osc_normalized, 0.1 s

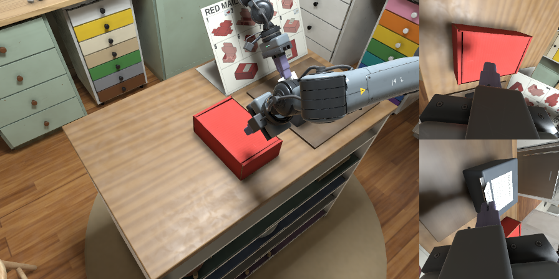R 284 -28 113, 0 68 -73, -1 73 68, 1. L 565 116 165, 2 -47 -88, 0 -88 47, 0. Base. Camera 972 488 787, -37 -51 -78, -81 59 0

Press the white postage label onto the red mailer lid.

[0.001, 0.006, 0.085, 0.000, 0.000, 0.000, 1.00, 0.000, 0.000, 0.000, 0.000, 0.000, 0.000, 0.99, 0.000, 0.000, 0.000]
